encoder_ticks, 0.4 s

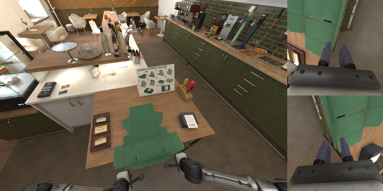R joints 24 58 -76 129 11 -66 -19, 330 -223 979, 45 11 -89, 88 14 46, 28. L joints 33 37 -98 129 -3 -83 17, 274 83 971, 50 -16 -85, -86 -18 -47, 24. Torso joints 567. Base. Head -4 49. Camera 238 -6 1714, 66 -5 -75, -7 -100 0
2321,2705,1185,3512,2169,1301,1831,28,2422,2468,934,3512,2010,1106,2240,24,567,0,0,2048,2000,2601

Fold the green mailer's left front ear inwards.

2446,2722,1211,3488,2522,1352,1691,30,2376,2460,992,3538,2053,1034,2359,0,567,0,0,2048,2000,2601
